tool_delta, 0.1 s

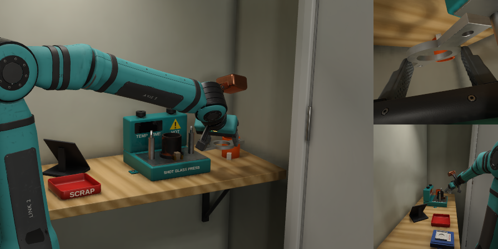R 109 478 1712, 22 66 72, -96 0 29, 70. Camera 573, 0 25 97, 100 -2 0

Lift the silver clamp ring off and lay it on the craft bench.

R503455549495500495486
